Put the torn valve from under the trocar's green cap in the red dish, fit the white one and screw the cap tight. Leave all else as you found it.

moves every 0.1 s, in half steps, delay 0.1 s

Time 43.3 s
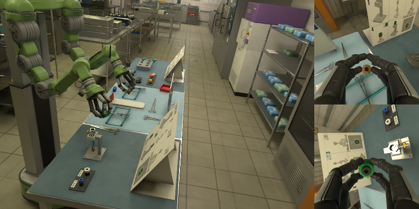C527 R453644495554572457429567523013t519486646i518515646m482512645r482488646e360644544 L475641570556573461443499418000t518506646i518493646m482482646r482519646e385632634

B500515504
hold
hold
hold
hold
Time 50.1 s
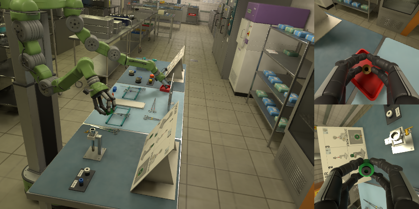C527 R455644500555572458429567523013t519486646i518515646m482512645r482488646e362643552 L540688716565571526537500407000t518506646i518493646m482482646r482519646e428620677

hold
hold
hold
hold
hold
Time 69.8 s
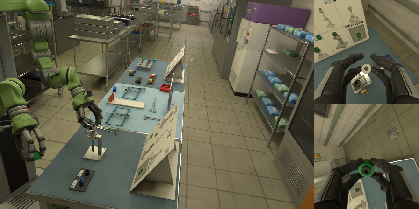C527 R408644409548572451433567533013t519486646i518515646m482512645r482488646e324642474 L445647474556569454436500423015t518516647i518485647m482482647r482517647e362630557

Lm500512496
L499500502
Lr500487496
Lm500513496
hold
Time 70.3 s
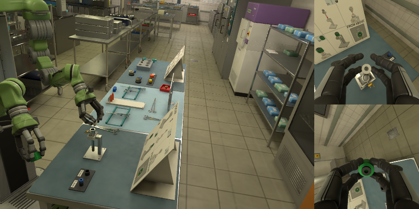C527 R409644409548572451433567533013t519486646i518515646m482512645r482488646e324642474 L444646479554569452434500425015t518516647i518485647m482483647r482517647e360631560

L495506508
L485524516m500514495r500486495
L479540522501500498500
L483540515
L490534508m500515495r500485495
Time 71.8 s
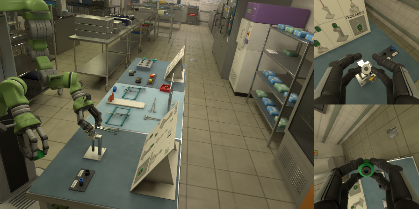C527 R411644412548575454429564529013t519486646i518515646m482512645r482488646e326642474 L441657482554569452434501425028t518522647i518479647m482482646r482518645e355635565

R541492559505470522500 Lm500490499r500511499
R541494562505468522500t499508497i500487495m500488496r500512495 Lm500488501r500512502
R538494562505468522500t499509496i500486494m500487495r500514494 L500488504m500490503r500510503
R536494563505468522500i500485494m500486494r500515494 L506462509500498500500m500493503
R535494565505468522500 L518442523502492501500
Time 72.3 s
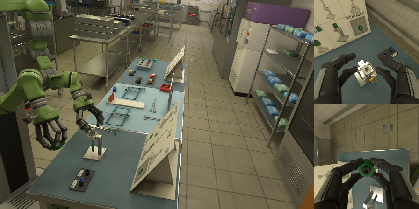C527 R421644428542585469412547509013t519486646i518515646m482512646r482488646e336635473 L441656483555569452434499424052t518534647i518466647m482469646r482532646e355635566

R533496564503468521500 L539442546502484501500
R532496565503466521500 L557456570501476503500
R528494568503466521500t499507497i500487495m500488495r500513495 L565472584501472503500
R527494569505466522500t499508496i500486494r500514494 L563484590503470502500
R525494568504466519500t499505498i500490497m500491497r500510496 L560492593503470502500e520498506
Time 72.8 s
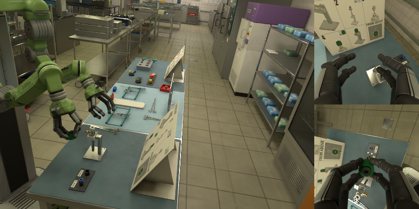C527 R429643444532593482406530485012t519486646i518515646m482512645r482488646e347627475 L453645496560570461447499415052t518534647i518466647m482466647r482533646e359631565

R524496567504468519500t499506498i500489496m500491496 L554498594502470501500e520504506
R521496568504468519500i500490496 L550500596502470501500
R520494570504466519500t499506498m500491496 L545500593502472501500
R517496570504466519500 L535502582503476502500
R516496572504466519500 L524500563502482501500
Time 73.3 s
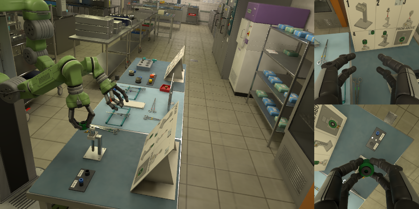C527 R436643465516598493412512454013t519486646i518515646m482512646r482488646e356617480 L469644524566572481473499404052t518534647i518466647m482466647r482533646e364631567

R513494572504466519500 L510500533
R509494568505468518500 L501500510501496498500
R506496558505472515500
R504498543502478511500
R500498522
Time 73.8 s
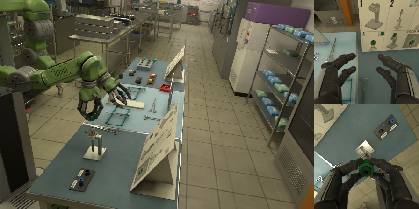C527 R439642482501600499428500431013t519486646i518515646m482512646r482488646e365606486 L471645530568572486479500402052t518534647i518466647m482466647r482533646e364630569

hold
hold
hold
R496498500
hold
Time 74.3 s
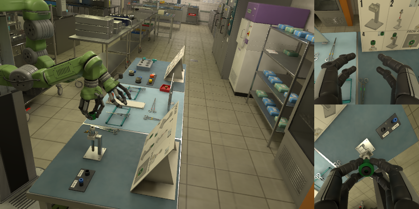C527 R439642484500600499429499429013t519486646i518515646m482512646r482488646e366605487 L471645530568572486479500402052t518534647i518466647m482466647r482533646e364630569

L497498498
hold
hold
R497522498
R497546498503500499500
R496558500
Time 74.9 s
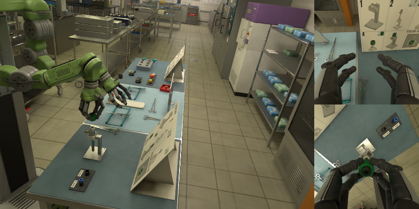C527 R439644484500600499429499429013t519486646i518515646m482512646r482488646e366606487 L471645530568572486479500402052t518534647i518466647m482466647r482533646e364630568

R497554501
R497544501
R496528500
R496520500
R496518500498506499500
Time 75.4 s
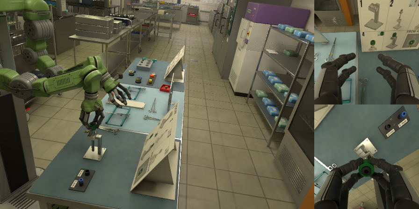C527 R439657484500600501429500429013t519486646i518515646m482512646r482488646e364614487 L471645530568572486479500402052t518534647i518466647m482466647r482533646e364630568

R497510501500538500500
R497502501500574500500e501498498
R496502500500598500500t499507497i500488495m500489495r500511495
R496502500500608500500t499508497i500487495m500488495r500513495
R497502498500612500500t499509496i500485494m500486494r500515494
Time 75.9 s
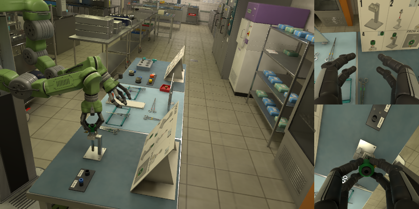C527 R439659484500600500403500477013t519486646i518515646m482512645r482488646e364615487 L471645530568572486479500402052t518534647i518466647m482466647r482533646e364631568

R497502498500614500500
R496500500500614500500
R496500500502614501500 L497498498
R496502500502614501500e503486499
R496500500502614501500
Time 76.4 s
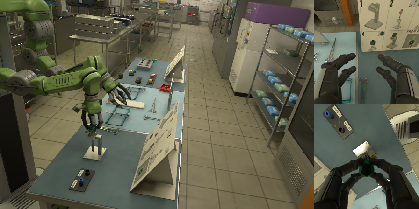C527 R439659484500600500431500573012t519486645i518514646m482512645r482488646e363611487 L471645530568572486479500402052t518534647i518466647m482466647r482533646e364631568

R496500500500614500500
R496502500500614500500
R496500500502614501500
R496500500502614501500
R496502500500614500500e503486499
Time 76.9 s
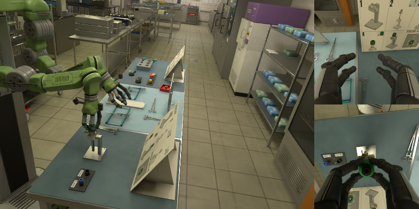C527 R439659484500600500529500596012t519486645i518514646m482512645r482488646e362606487 L471645530568572486479500402052t518534647i518466647m482466647r482533646e364631568

R496500500500614500500
R496500500502614501500
R497500501502614501500
R497500501500612500500e501494498
R496500500500612500500e498504499
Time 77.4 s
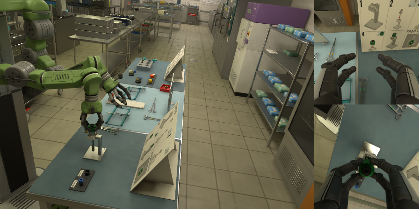C527 R439659484500600500597500523012t519486645i518514646m482512645r482488646e362601487 L471645530568572486479500402052t518534647i518466647m482466647r482533646e364630568

R497500501500614500500e499506497
R497500501500614500500e503500499 L498496499500500500500
R497500501500614500500e503502499 L497498501
R497500501500612500500
R497500501500612500500
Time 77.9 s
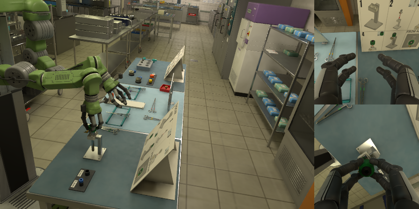C527 R439660484500600500576500435012t519486645i518514646m482512645r482488646e362602487 L471644529568572486479500402052t518534647i518466647m482466647r482533646e365631568

R497500501500612500500
R497500501500606500500
R497500501498592499500
R496500500498556499500
hold
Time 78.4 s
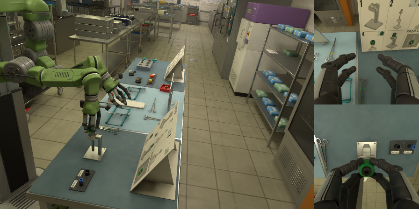C527 R439660484500600500489500401012t519486645i518514646m482512645r482488646e362596487 L471644530567572486479500402052t518534647i518466647m482466647r482533646e365631568

Rt499506498i500488495m500489495r500512495
Rt499505498i500489496m500490496r500510496
Rt499504499i500491497m500492497r500509497
Rt500502499i500497499m500497499r500503499
Rt500500499i500501500m500501500r500500499e503506499
R498498499t500499500i500501500m500501500r500499500
Rt500498500i500501500m500502500r500499500
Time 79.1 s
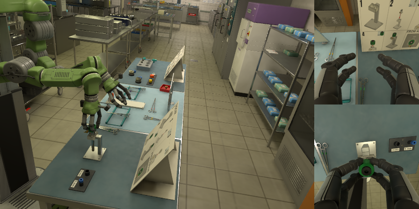C527 R439660484500600500481500402015t519485646i518516646m482513646r482487646e361596487 L471644530567572486479500402052t518534647i518466647m482466647r482533646e365631568

R498498499500498500500t500498500i500502500m500502500r500498500
R497498501500492500500t499494500i500505500m500507500r500493500
R497498501500462500500t499493500i500506500m500509500r500491500
R497498501500428500500t499493501i500506501m500507501r500491501
R496498500501404498500t499498501i500502501r500496501
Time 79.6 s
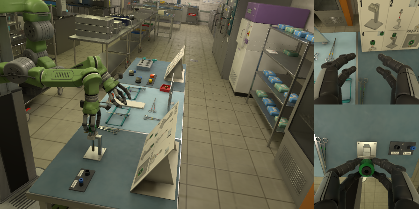C527 R439660484500600500500500400028t519478646i518522646m482521646r482479646e362597487 L471644530567572486479500402052t518534647i518466647m482466647r482533646e365631568

R496498500501392498500m500501501
R497498498500388500500t500502500i500499500r500501500
R498498499500388500500
R498498499500386500500
R497498501500386500500
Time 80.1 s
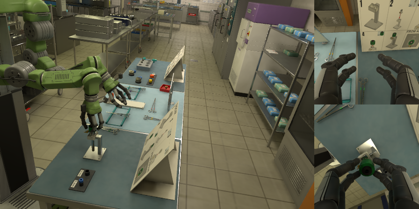C527 R439659484500600500584500445029t518478646i518523647m482523647r482477647e362601487 L471644530567572486479500402052t518534647i518466647m482466647r482533646e365631568

R497498501500386500500
R497498501500386500500
R496500500500386500500
R496498500500386500500
R497498498500388500500
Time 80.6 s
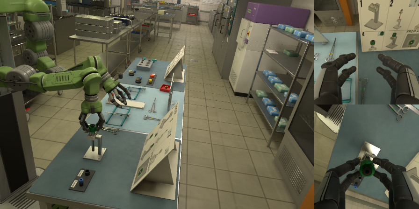C527 R439659484500600500589500546029t518478646i518523647m482523647r482477647e362605487 L471644530567572486479500402052t518534647i518466647m482466647r482533646e365631568

R498498499500388500500
R497500501500386500500
R497498501500386500500
R496498500500386500500
R497498501501388498500
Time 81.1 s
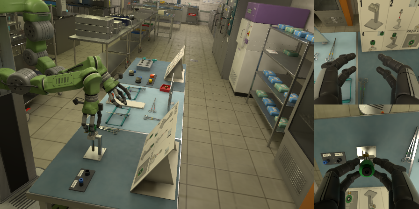C527 R439659484500600500516500599029t518478646i518523647m482523647r482477647e363609487 L471644530567572486479500402052t518534647i518466647m482466647r482533646e365631568

R496500500500386500500
R497498498500388500500
R498498499500386500500
R497498501501386498500
R497500501501386498500
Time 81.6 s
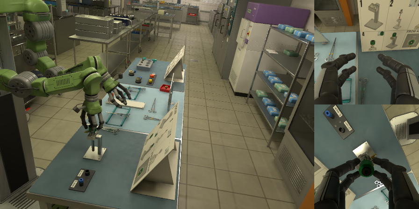C527 R439659484500600500416500555029t518478646i518523647m482523647r482477647e364613487 L471644530567572486479500402052t518534647i518466647m482466647r482533646e365631568

R496500500500388500500
R496498500498386499500
R497498501499388497500
R497498501500394500500
R496498500500408500500
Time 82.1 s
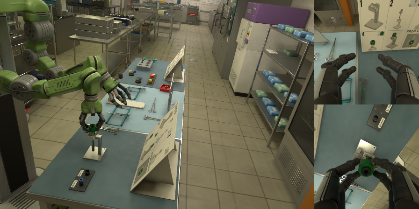C527 R439660484500600500410500456029t518478646i518523647m482523647r482477647e364617487 L471644530567572486479500402052t518534647i518466647m482466647r482533646e365631568

R498498499500444500500
R497500498
Re506520499
R496498500
hold
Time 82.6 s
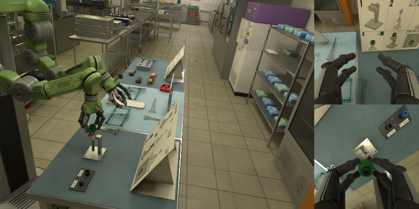C527 R439660484500600500430500429029t518478646i518523647m482523647r482477647e365618487 L471644530567572486479500402052t518534647i518466647m482466647r482533646e365631568

Rt500502500i500497500m500497500r500503500
R497498501t500504500i500494500m500494500r500505500
R497496501t500504500r500505500
Rt500504500i500494500m500494500r500505500
R497498501500502500500t500504500i500494500m500494500r500505500
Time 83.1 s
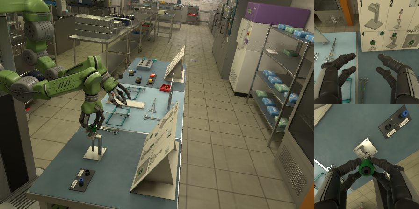C527 R439659484500600500430500429021t518481646i518518647m482518647r482481647e365618487 L471644530567572486479500402052t518534647i518466647m482466647r482533646e365631568

Rt500502500i500494500m500494500r500505500
R496498500501508498500i500497499m500498499r500502499
R496498500501538498500t500505498i500491496m500492497r500508497
R497500501500572500500t500509496i500485493m500487494r500514494
R497498501500596500500t500512496i500483493m500484493r500517493
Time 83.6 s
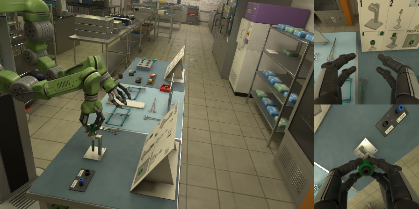C527 R439659484500600500417500444014t519484646i518514647m482513647r482484647e365618487 L471644530567572486479500402052t518534647i518466647m482466647r482533646e365631568

R497498501500606500500t500510496i500484493
R496498500500612500500
R496498500500614500500
R497498501500614500500
R498498499500614500500
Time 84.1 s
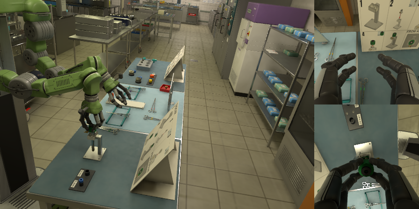C527 R439659484500600500408500539012t519485646i518514646m482512646r482485646e363615487 L471644530567572486479500402052t518534647i518466647m482466647r482533646e365631568

R497498498500614500500
R496496500500614500500e501488498
R496498500500614500500
R496498500502614501500
R496498500502612501500
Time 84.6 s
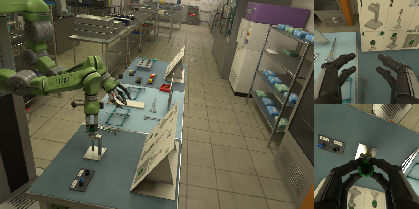C527 R439659484500600500477500597012t519485646i518514646m482512646r482485646e363611487 L471645530567572486479500402052t518534647i518466647m482466647r482533646e365631568

R496498500500612500500
R496498500500614500500
R496498500500614500500
R497498501500614500500e503484499
R497498501500614500500
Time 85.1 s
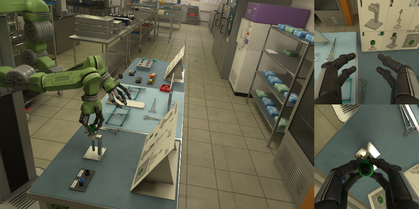C527 R439660484500600500580500561012t519485646i518514646m482512646r482485646e362605487 L471644530567572486479500402052t518534647i518466647m482466647r482533646e365631568

R496498500500612500500
R496496500500614500500e501490498
R496496500500614500500e502498497
R497498501500614500500e502500497
R497498501501614498500e502500497
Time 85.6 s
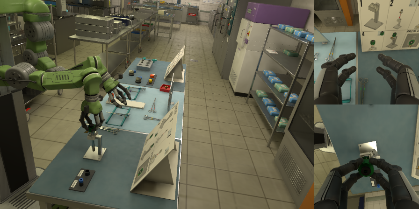C527 R439660484500600500592500462012t519485646i518514646m482512646r482485646e362603487 L471645530567572486479500402052t518534647i518466647m482466647r482533646e365632568

R496498500501614498500e502500497
R496498500500614500500e502498497
R497498501500612500500e504496498
R497498501500606500500e504502498
R497498501500592500500t499509496i501484493m501487494r501516493e502502497
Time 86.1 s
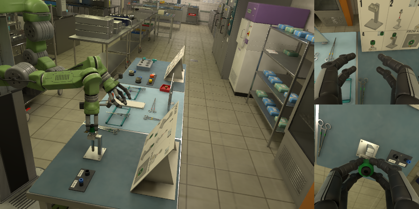C527 R439660484500600500514500401012t519485646i518514646m482512646r482485646e362602487 L471644530567572486479500402052t518534647i518466647m482466647r482533646e365632568

R497498501500556500500
hold
Rt499508497i501487495m501490496r501513495
Rt499506498i501489496m501492497r501511496
Ri501489496m501492497r501511496
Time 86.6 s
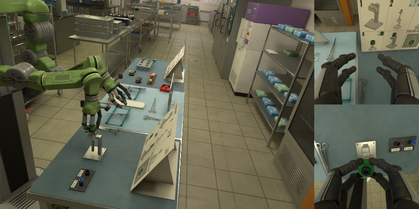C527 R439660484500600500480500402012t519485646i518514646m482512646r482485646e362603487 L471644530567572486479500402052t518534647i518466647m482466647r482533646e365632568

Ri501489496m501491497r501511496
R496496500i501489496m501491497r501511496
hold
hold
R496498500
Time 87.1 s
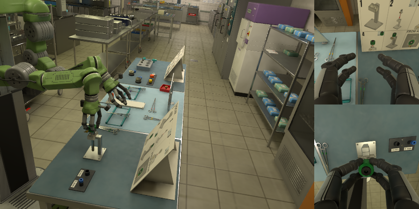C527 R439659484500600500481500402013t519485646i518514646m482513646r482485646e362603487 L471644530567572486479500402052t518534647i518466647m482466647r482533646e365632568

hold
hold
Rt500503499i501494498m501495498r501506498
Rt501500500i500499500m500499500r500501500
Rt500499500i500501500m500501500r500499500
Rt500498500i500502500m500502500r500499500
